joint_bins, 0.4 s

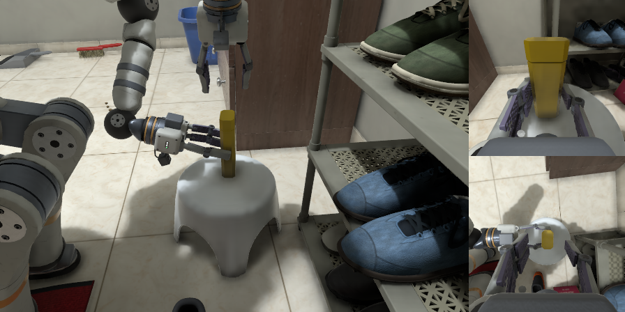R joints 143 -14 62 74 -72 -49 -1, 449 175 400, 3 26 -97, 99 -12 0, 66. L joints 89 34 47 94 -50 89 -42, 439 178 241, 96 -12 -26, -12 -99 0, 50. Torso joints 91. Camera 408 -433 636, 8 82 -57, 99 -10 -1

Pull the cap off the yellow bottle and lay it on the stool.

128 128 128 129 128 128 129 140 128 128 128 128 128 128 128 148 128
